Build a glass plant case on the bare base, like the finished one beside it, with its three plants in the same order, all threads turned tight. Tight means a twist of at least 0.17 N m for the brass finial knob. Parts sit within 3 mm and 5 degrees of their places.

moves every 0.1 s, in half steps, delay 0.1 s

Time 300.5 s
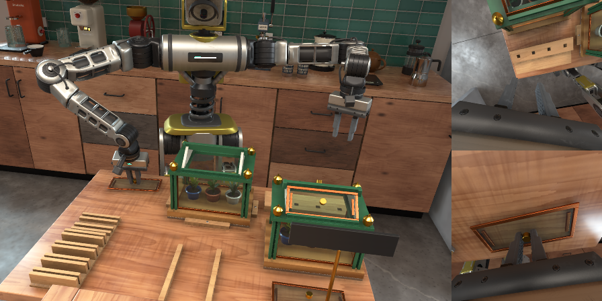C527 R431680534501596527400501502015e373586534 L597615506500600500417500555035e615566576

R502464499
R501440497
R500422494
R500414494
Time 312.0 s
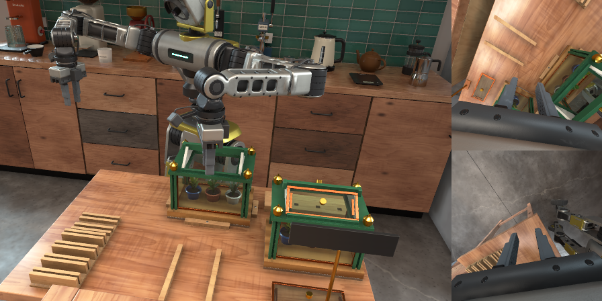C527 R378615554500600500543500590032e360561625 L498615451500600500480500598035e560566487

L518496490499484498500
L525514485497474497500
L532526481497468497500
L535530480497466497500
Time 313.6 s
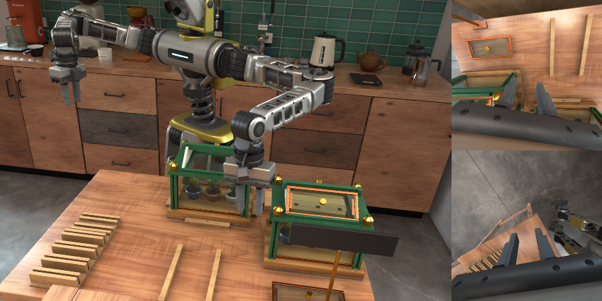C527 R378615554500600500543500590032e360561625 L526636434510599492407512536035e568573492

L537528477494464500500
L535528478493464498500
L535530478493464498500
L535530480492464501500
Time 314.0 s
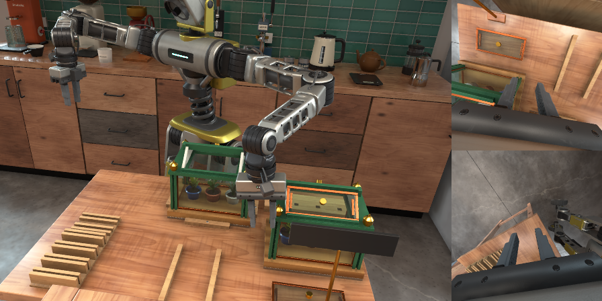C527 R377615554500600500543500590032e360561625 L535643429513599490401513505035e568574492

L535528480492464501500
L537528479492464501500
L535530478492464501500
L535530478492464501500e493500492
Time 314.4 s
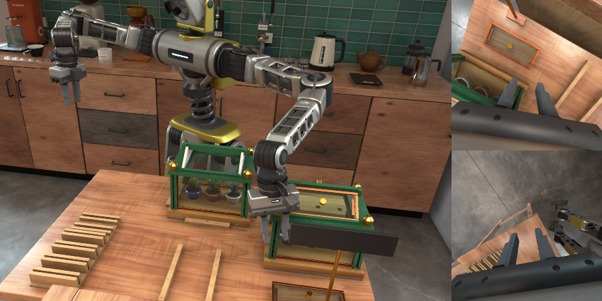C527 R378615554500600500543500590032e360561625 L543650424515598488403512477035e567575492

L535530480492464501500e493498492
L535528478490466501500
L535528478490466501500
L537528479490464501500
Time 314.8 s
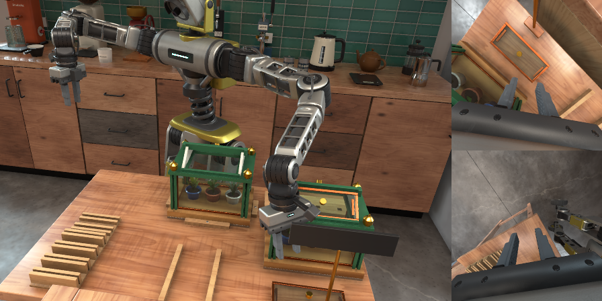C527 R378615554500600500543500590032e360561625 L549655420517598486411509455035e565576490

L537530479490464501500
L535530480490464501500
L535528478490466501500
L533530478490468501500
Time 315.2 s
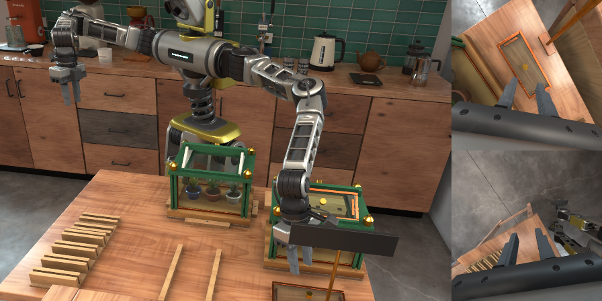C527 R378615554500600500543500590032e360561625 L558662414520597484429503430035e561579488

L528540482492472501500
L521548487494480502500
L511544494496490501500
L504532499498496501500
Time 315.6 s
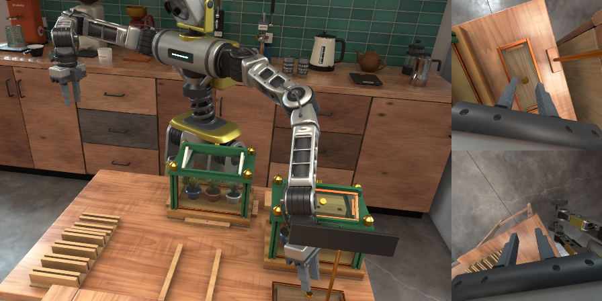C527 R378615554500600500543500590032e360561625 L562671412522596483438500421035e556584485

L500516500
hold
hold
L500516500
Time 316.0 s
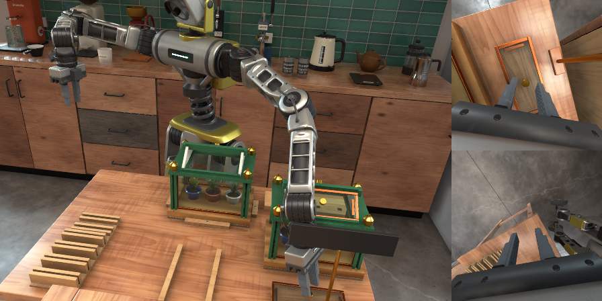C527 R378615554500600500543500590032e360561625 L562673412521596483439500421035e555585485

L501530502
L499532503501500497500
L500526500
L500516500
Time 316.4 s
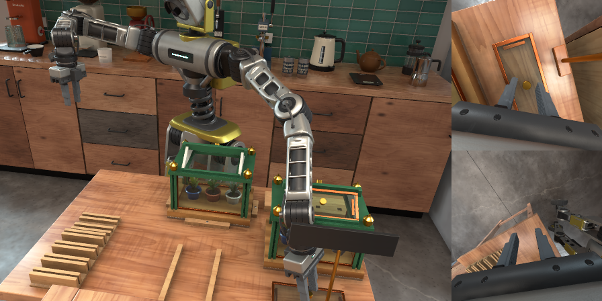C527 R378615554500600500543500590032e360561625 L562680412523596483439501421035e551590484

hold
hold
L500502500500500500465
hold
hold
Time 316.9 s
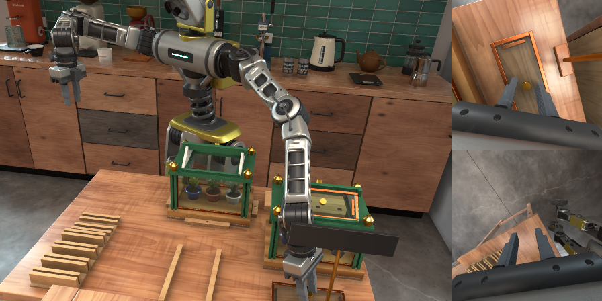C527 R378615555500600500543500590032e360561625 L562680412522596483439500421015e551590484

hold
L501498502
L500484500
L502462499
